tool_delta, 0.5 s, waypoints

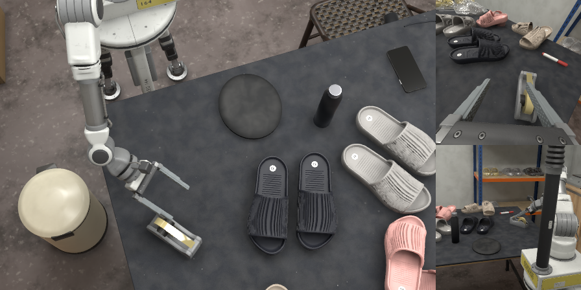R -110 1412 368, 72 59 -37, -46 -1 -89, 80. Camera 1529, 0 94 35, 100 0 0

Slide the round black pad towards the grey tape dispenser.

R508303543538482468501
